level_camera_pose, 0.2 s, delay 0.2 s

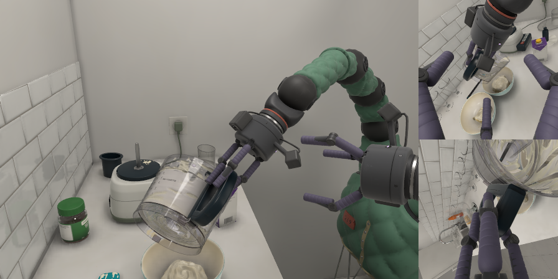R 20 287 545, -66 62 -43, 6 62 79, 32. L 174 226 503, -76 15 64, 64 -1 76, 102. Camera 600, 0 34 94, 100 0 0
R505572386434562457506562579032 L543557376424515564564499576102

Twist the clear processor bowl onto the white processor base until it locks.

R503568400439564454485548587000 L543556376424515564564499576102
